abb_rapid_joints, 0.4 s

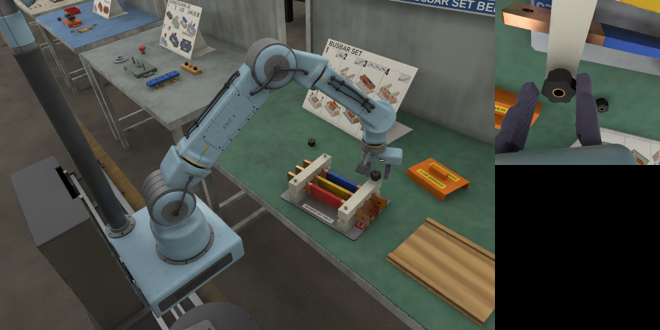R joints 14 44 -15 90 -1 55 -80, 583 -221 107, 0 0 -100, -52 85 0, 40. Torso joints 565. Camera -119 -666 824, 42 65 -63, 78 -62 -12
MoveAbsJ [13.6,44.2,-14.6,90.2,-1.2,55.3,-79.6], vmax, fine, tool0;
g_MoveTo 39.8;
Set_torso [564.7];

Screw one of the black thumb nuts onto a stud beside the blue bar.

MoveAbsJ [25.2,42.9,1.2,91.1,-15.6,53.5,-123.1], vmax, fine, tool0;
